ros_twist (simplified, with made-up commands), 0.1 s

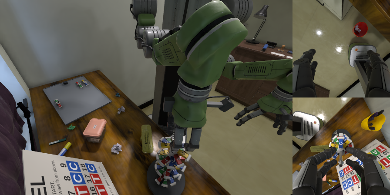R 609 62 273, 0 0 -100, 96 27 0, 23, tips 18 -19 147, 18 20 147, -18 19 146, -18 -20 147. L 359 390 156, 0 0 -100, 0 -100 0, 126, tips 18 74 147, 18 -74 147, -18 -74 147, -18 74 147. Base. Camera 840 27 579, -76 -19 -63, -27 96 3

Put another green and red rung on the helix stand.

right_twist: {linear: {x: -0.001, y: -0.002, z: 0.163}, angular: {x: 0.00, y: 0.00, z: 0.00}}
right_gripper: {position: 0.023}
right_thumb: {thumb_x: 0.000, thumb_y: 0.000, thumb_z: 0.000}
right_index: {index_x: 0.000, index_y: 0.000, index_z: 0.000}
right_middle: {middle_x: 0.000, middle_y: 0.000, middle_z: 0.000}
right_ring: {ring_x: 0.000, ring_y: 0.000, ring_z: 0.000}
left_twist: {linear: {x: 0.000, y: 0.000, z: 0.000}, angular: {x: 0.00, y: 0.00, z: 0.00}}
left_gripper: {position: 0.126}
left_thumb: {thumb_x: 0.000, thumb_y: 0.000, thumb_z: 0.000}
left_index: {index_x: 0.000, index_y: 0.000, index_z: 0.000}
left_middle: {middle_x: 0.000, middle_y: 0.000, middle_z: 0.000}
left_ring: {ring_x: 0.000, ring_y: 0.000, ring_z: 0.000}
cmd_vel: {linear: {x: 0.000, y: 0.000}, angular: {z: 0.00}}
